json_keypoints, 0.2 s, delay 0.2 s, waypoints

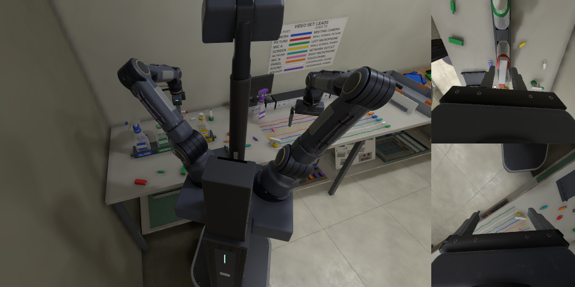R 332 -251 319, 0 0 -100, 0 100 0, 110. L 412 398 252, 0 0 -100, 92 38 0, 36. Base. Camera -536 -69 970, 70 20 -69, 24 -97 -3
{"right": {"points": [331.8, -251.3, 438.8, 331.8, -316.5, 318.8, 331.9, -186.5, 318.7]}, "left": {"points": [412.2, 398.0, 371.7, 437.4, 408.8, 251.6, 386.0, 387.5, 251.8]}, "base": [0.0, 0.0, 0.000]}

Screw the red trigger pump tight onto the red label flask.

{"right": {"points": [331.2, -251.7, 438.8, 331.3, -316.8, 318.9, 331.3, -186.8, 318.8]}, "left": {"points": [412.8, 398.4, 385.5, 434.3, 415.3, 265.3, 390.2, 381.4, 265.6]}, "base": [0.0, -0.3, 0.000]}
